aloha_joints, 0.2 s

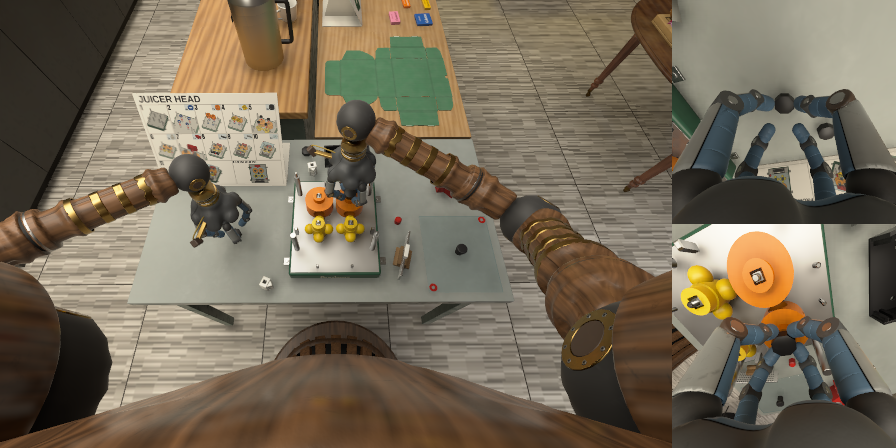R joints 36 46 -87 109 49 -105 130, 565 -39 133, 0 0 -100, 44 -90 0, 29, tips 0 -24 178, 23 -4 178, 6 24 179, -25 4 178. L joints 76 66 -118 120 54 -80 -3, 484 319 63, 1 0 -100, -55 84 0, 46, tips 0 33 179, 32 0 179, 0 -33 179, -32 0 179. Torso joints 463. Base. Head 0 64. Camera 98 2 886, 44 0 -90, 0 -100 0
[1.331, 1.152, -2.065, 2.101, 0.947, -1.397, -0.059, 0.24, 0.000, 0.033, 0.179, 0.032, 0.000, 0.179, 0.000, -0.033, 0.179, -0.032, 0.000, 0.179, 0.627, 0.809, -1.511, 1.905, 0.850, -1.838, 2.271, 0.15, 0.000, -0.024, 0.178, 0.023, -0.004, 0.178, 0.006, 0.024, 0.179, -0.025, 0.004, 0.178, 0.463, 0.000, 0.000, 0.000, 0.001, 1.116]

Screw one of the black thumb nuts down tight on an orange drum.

[1.331, 1.151, -2.065, 2.100, 0.946, -1.396, -0.060, 0.24, 0.000, 0.033, 0.179, 0.033, 0.000, 0.179, 0.000, -0.033, 0.179, -0.033, 0.000, 0.179, 0.629, 0.836, -1.534, 1.906, 0.871, -1.818, 2.187, 0.07, 0.000, -0.014, 0.173, 0.009, 0.008, 0.171, -0.008, 0.007, 0.169, -0.008, -0.008, 0.169, 0.463, 0.000, 0.000, 0.000, 0.001, 1.116]
